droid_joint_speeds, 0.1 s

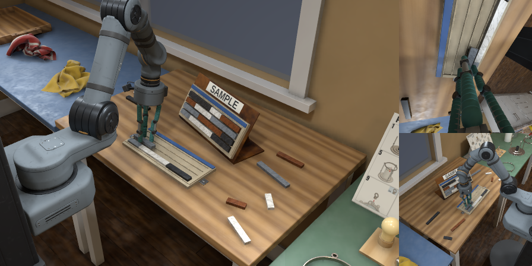R joints 1 -22 30 119 -7 47 34, 467 110 39, -17 -1 -98, -49 -87 9, 29. Torso joints 741. Base. Camera -255 -853 875, 59 57 -57, 70 -71 1

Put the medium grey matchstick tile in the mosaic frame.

[-0.01, 0.00, 0.03, -0.01, 0.01, -0.02, 0.01, 0.85, 0.000, 0.000, 0.000, 0.00]
